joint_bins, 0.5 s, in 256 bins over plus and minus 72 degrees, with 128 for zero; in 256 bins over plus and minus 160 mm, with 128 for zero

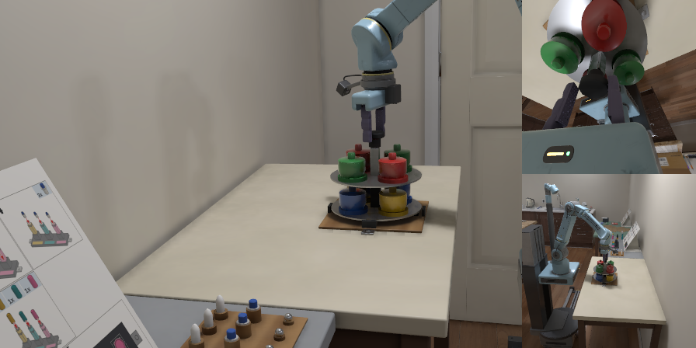R joints 14 16 -13 110 -14 65 152, 452 -177 1034, -1 0 -100, -31 -95 0, 47. Torso joints 488. Base. Camera 265 1160 1287, 31 -92 -24, -95 -30 -6

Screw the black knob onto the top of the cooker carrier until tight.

137 131 140 123 123 130 60 168 128 128 128 128
